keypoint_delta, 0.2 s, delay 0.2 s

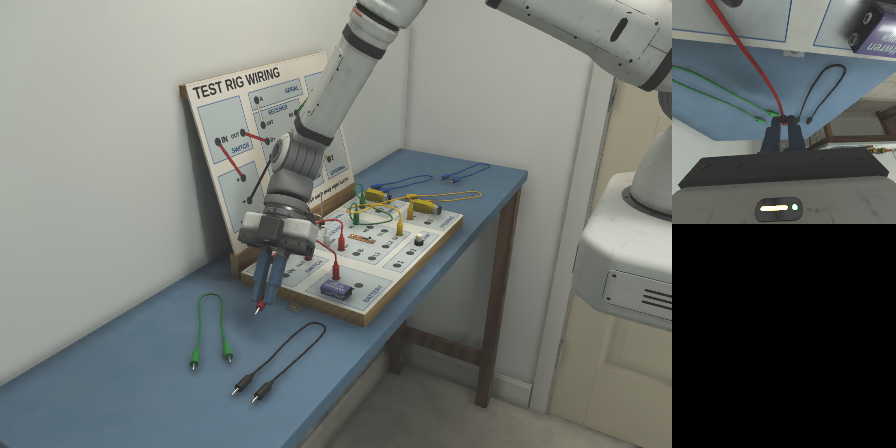R -110 463 730, -21 77 -61, 94 0 -33, 10. Base. Camera 1346, 0 43 90, 100 0 0

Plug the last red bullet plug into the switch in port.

R499493500510501497491501503 B500500500
